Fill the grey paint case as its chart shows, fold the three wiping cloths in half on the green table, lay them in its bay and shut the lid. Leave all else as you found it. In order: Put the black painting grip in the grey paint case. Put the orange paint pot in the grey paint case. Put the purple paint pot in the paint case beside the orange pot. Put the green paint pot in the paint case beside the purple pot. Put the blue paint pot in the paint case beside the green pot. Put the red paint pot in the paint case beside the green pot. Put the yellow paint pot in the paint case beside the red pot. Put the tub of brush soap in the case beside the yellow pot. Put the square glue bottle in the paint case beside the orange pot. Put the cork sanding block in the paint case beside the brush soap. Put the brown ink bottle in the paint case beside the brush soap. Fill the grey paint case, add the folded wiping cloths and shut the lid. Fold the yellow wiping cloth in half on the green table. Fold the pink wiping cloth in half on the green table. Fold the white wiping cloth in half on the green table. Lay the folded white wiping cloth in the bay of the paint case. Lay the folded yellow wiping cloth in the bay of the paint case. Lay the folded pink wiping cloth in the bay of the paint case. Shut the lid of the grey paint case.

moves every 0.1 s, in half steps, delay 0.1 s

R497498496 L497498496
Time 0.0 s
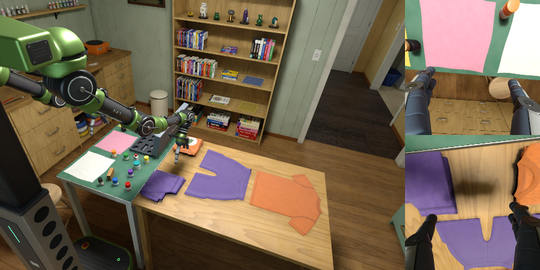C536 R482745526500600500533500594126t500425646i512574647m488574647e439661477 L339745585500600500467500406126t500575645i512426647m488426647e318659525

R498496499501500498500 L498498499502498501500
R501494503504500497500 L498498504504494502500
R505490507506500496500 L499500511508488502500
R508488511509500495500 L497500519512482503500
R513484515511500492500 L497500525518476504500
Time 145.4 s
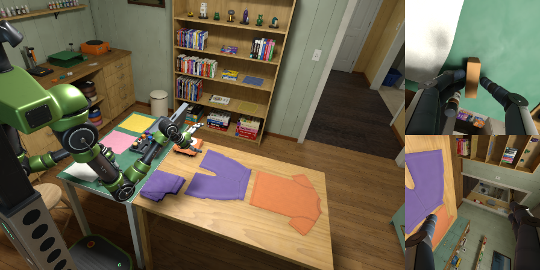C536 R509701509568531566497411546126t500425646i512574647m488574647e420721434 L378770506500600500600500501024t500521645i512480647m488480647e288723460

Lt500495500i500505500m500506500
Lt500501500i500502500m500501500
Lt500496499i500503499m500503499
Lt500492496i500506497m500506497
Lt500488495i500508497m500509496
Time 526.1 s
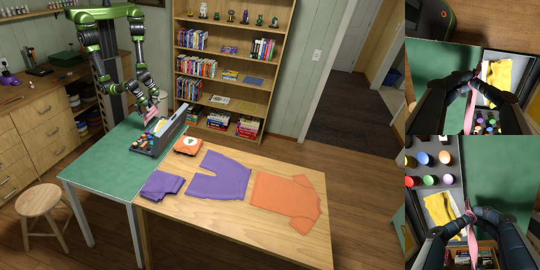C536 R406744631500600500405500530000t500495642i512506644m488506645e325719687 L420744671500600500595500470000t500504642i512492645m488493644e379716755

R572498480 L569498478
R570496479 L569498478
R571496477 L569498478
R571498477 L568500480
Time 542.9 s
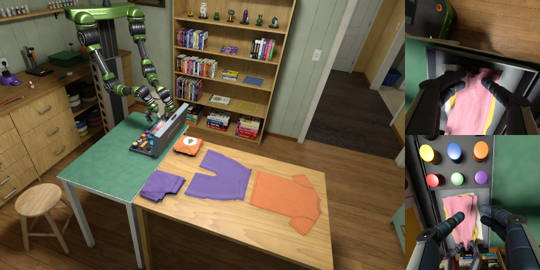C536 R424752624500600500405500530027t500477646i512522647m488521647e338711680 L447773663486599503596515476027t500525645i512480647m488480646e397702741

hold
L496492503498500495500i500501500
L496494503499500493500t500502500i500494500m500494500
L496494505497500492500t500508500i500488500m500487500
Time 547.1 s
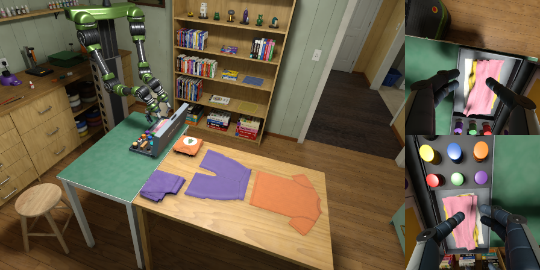C536 R424752624500600500405500530027t500477646i512522647m488521647e338711680 L436754665500600500597500474047t500533645i512469647m488468646e386711749

R504484500t500497500i500503500m500504500 L490492511t500509500i500491500m500491500
R512468497 L479484521t500517500i500483500m500484500
R520448492499500497500 L466476533i500485500m500485500
R526434488499502497500 L459470542m500491500
R531424486497502496500t500499500 L452466548t500503500
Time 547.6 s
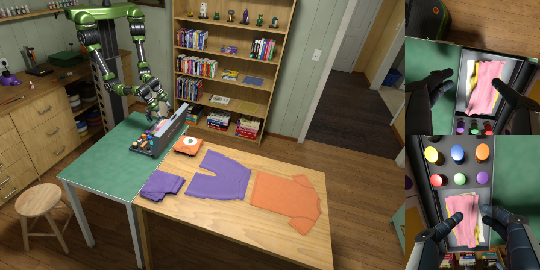C536 R426749623500600500405501530033t500475646i512524647m488525647e340710679 L434752668500600500597500474074t500546645i512455647m488456647e385712751

R534420485497502496500 L448464552
R535418484498502495500 L443466557
R535422484498504495500 L442468559
R535426484498504495500 L442474560
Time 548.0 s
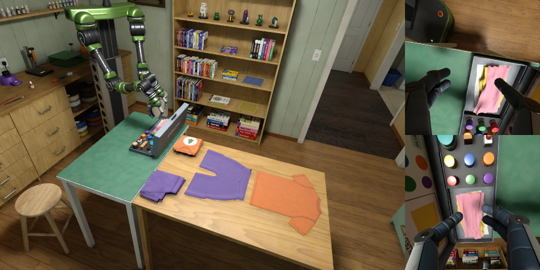C536 R430739621502600499405502531034t500474646i512525647m488525647e345706675 L428748674500600500597500474080t500549645i512452647m488452647e381716758

R537430484498504495500 L441478562
R538432485498502495500 L441482562
R539436484498502495500 L441484562
R542442483498502495500 L443486561
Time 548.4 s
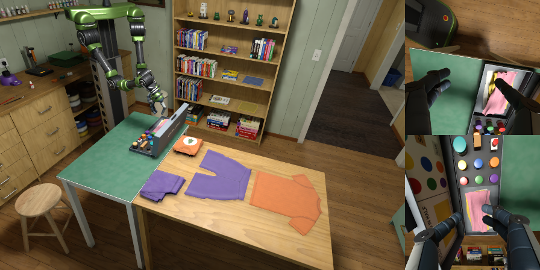C536 R436727618505600498406506533034t500474646i512525647m488525647e350701672 L418744684500600500596500474080t500549645i512452647m488452647e376720766

R545450482 L447488559
R549464482499502497500 L450490556
R552476481499502497500 L455490551
R557488479 L459492547
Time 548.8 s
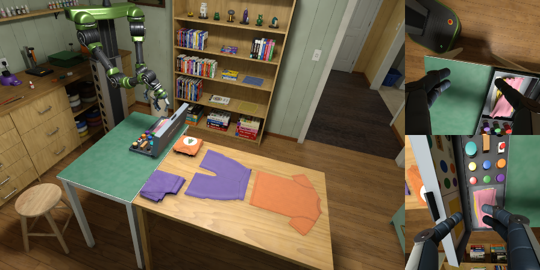C536 R443719615507600497406508534034t500474646i512525647m488525647e356694669 L410742693500600500597500474080t500549645i512452647m488452647e373722774

R558494477 L463494544
R558498477 L466494541
R555500478 L468494538
R552500481 L472496535
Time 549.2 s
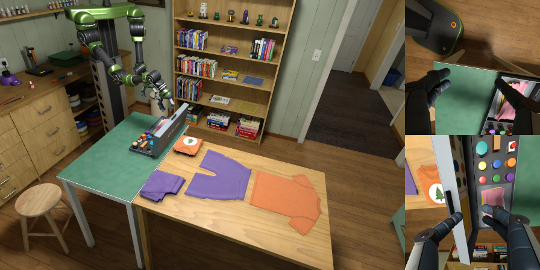C536 R452718611508600497406508534034t500474646i512525647m488525647e362686666 L404741699500600500597500474080t500549645i512452647m488452647e370724780

R543500485 L477496529
R529500492 L483498521
hold
R504498500
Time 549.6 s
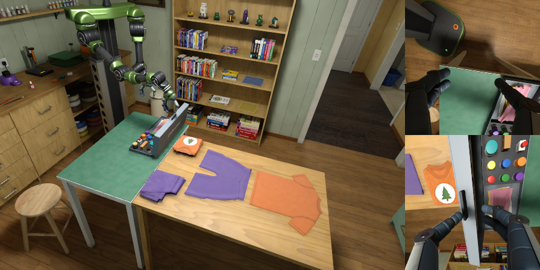C536 R460718608508600497406508534034t500474646i512525647m488525647e367677663 L400740704500600500596500474080t500549645i512452647m488452647e369724784

hold
hold
hold
R499504502
R500512500
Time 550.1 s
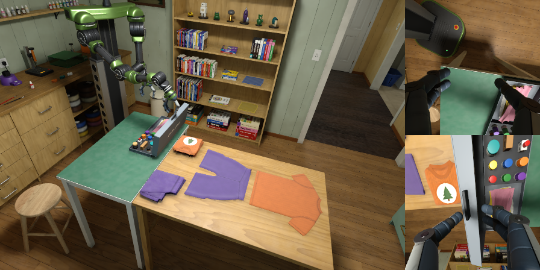C536 R460719608508600497406509534034t500474646i512525647m488525647e368676663 L400740705500600500596500474080t500549645i512452647m488452647e369724785

R503520499
R504524497
R504526497
R504528497
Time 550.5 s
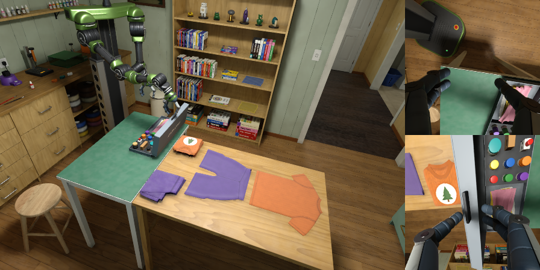C536 R461721607508600497406509534034t500474646i512525647m488525647e368676663 L400740705500600500597500474080t500549645i512452647m488452647e369724785

R503526499
R503524499
R500520500
R499518502
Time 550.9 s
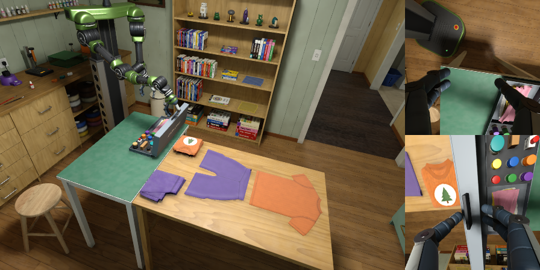C536 R462725607508600497406509534034t500474646i512525647m488525647e368674662 L400740705500600500597500474080t500549645i512452647m488452647e369724785

R496512503
R494510504
R491506505
R488502505
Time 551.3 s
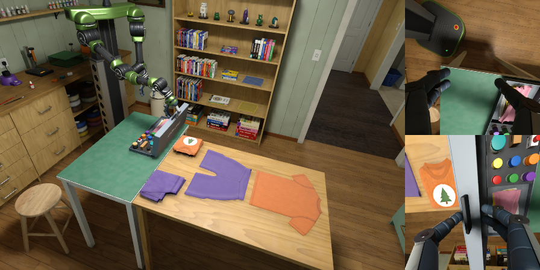C536 R462728607508600497406509534034t500474646i512525647m488525647e368675662 L400740705500600500597500474080t500549645i512452647m488452647e369724785

R486498506
R483496507
R483494507
R482494509
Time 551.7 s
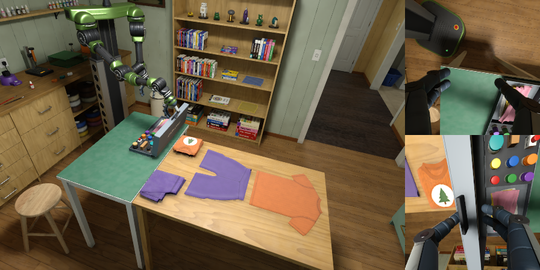C536 R460728607508600497406509534035t500473646i512525647m488525647e367677663 L400740705500600500597500474080t500549645i512452647m488452647e369724785

R480494508
R480492510t500503499
R478492509
R478494509498500499500
